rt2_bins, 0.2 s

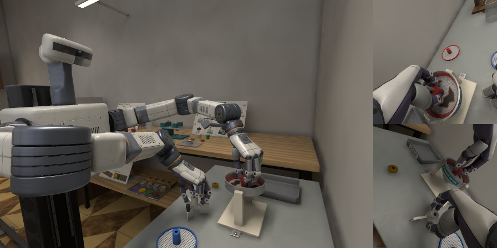R 498 74 53, 0 0 -100, 96 26 0, 39, tips 15 20 124, 23 74 125, 6 74 125, -10 42 63, -22 39 58. L 652 114 130, 0 0 -100, -71 70 0, 15, tips 15 -32 124, 24 -61 125, 6 -63 124, -10 -40 65, -21 -39 58. Base. Camera 685 -458 393, -36 92 -15, 93 35 -4

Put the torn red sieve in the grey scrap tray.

0 128 128 128 128 128 128 153 128 128 128 128 128 128 128 128 128 128 128 128 128 128 129 128 128 128 128 128 128 255 129 125 127 128 129 127 128 130 127 128 128 127 128 128 128 128 128 128
